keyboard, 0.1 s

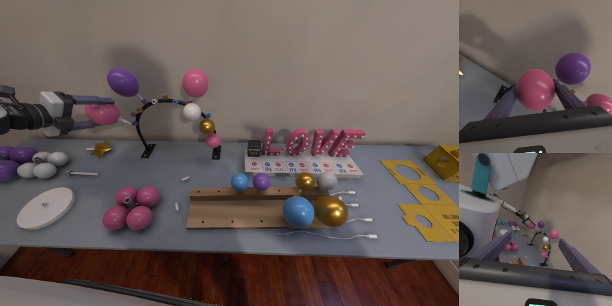R 234 87 55, -84 7 54, 51 -25 83, 128. L -467 299 517, 32 42 85, 60 -79 16, 90. Base. Head 9 45. Camera 597, 0 71 71, 100 0 0

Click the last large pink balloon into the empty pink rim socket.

L> a3 r2 w3 x5
